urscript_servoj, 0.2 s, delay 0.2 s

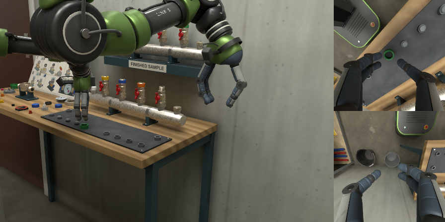R joints 9 -12 120 -39 -95 -111, 378 -334 195, 0 0 -100, -8 100 0, 37, tips 0 -28 146, 12 27 147, -12 27 147. L joints -21 -19 101 -38 -66 -108, 367 181 52, 0 0 -100, 76 65 0, 34, tips 0 26 145, 12 -24 147, -12 -25 146. Torso joints 790. Base. Camera -298 -688 375, 77 58 -28, 61 -79 3
servoj([0.1485, -0.2124, 2.0919, -0.6769, -1.6661, -1.9454]) # right
rq_move(180) # right
set_thumb([0.000, -0.028, 0.146]) # right
set_index([0.012, 0.027, 0.147]) # right
set_middle([-0.012, 0.027, 0.147]) # right
servoj([-0.3588, -0.3318, 1.7679, -0.6714, -1.1504, -1.8776]) # left
rq_move(187) # left
set_thumb([0.000, 0.026, 0.145]) # left
set_index([0.012, -0.024, 0.147]) # left
set_middle([-0.012, -0.025, 0.146]) # left
set_torso([0.790])
set_base([0.000, 0.000, 0.0000])

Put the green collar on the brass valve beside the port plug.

set_index([0.012, 0.026, 0.147]) # right
set_middle([-0.012, 0.026, 0.147]) # right
servoj([-0.3577, -0.3064, 1.6503, -0.7002, -1.0780, -1.8140]) # left
rq_move(188) # left
set_index([0.012, -0.025, 0.147]) # left
set_middle([-0.012, -0.024, 0.146]) # left
set_base([0.000, 0.000, 0.0001])
